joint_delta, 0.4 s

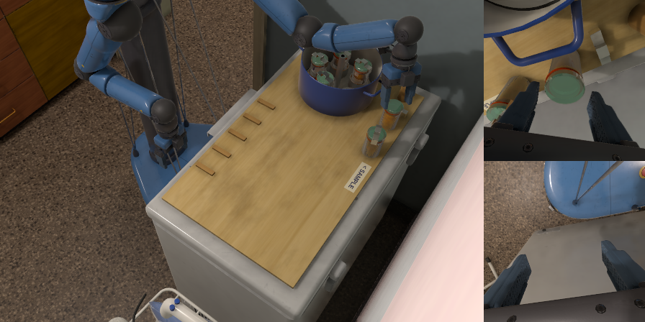R joints 0 -44 139 0 -95 0, 174 -215 718, 0 0 -100, 0 100 0, 94. L joints 2 54 68 10 -110 -38, 728 201 971, 20 -16 -97, 64 77 1, 65. Torso joints 571. Base. Camera 921 -814 2000, -35 46 -82, 80 59 -1

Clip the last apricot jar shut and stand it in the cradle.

R500501500500499500500 L538505554571492347500 B500500500
